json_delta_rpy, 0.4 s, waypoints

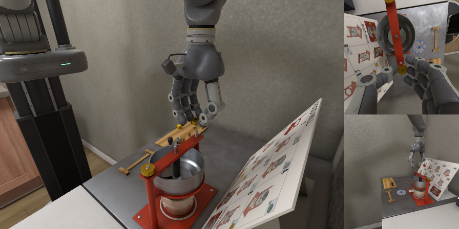R 663 250 229, -5 0 -100, -100 6 5, 23, tips 0 -22 176, 30 18 178, 0 24 178, -30 19 177. Base. Camera 943 -73 426, -69 59 -41, 67 74 -5

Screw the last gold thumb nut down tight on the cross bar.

{"arm": {"position": {"x": 2.5, "y": -1.5, "z": -1.6}, "rotation": {"roll": 0.2, "pitch": -0.4, "yaw": 0.4}, "grip": 0.05, "thumb": {"thumb_x": 0.0, "thumb_y": 2.0, "thumb_z": -1.0}, "index": {"index_x": 0.0, "index_y": 1.0, "index_z": 0.0}, "middle": {"middle_x": 0.0, "middle_y": -6.0, "middle_z": -1.0}, "ring": {"ring_x": 0.0, "ring_y": 0.4, "ring_z": 0.1}}, "base": {"forward": 0.1, "left": 0.0, "turn_left": 0.0}}
